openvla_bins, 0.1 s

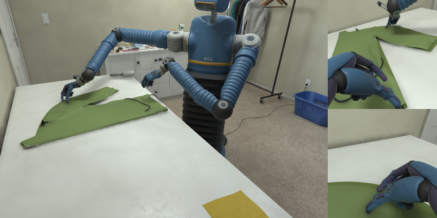R -679 -61 1562, -29 95 -14, -89 -21 41, 17, tips 17 19 144, 15 66 142, 6 35 78, -9 31 70. L -114 -168 1617, -28 58 77, 84 -24 48, 26, tips 16 -12 144, 15 -71 142, 6 -34 81, -9 -31 70. Camera 682, 1 -89 -45

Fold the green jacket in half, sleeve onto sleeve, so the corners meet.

128 129 129 128 128 128 35 128 128 128 128 128 128 128 128 128 128 128 128 128 128 128 128 128 128 60 128 128 128 128 128 128 128 128 128 128 128 128
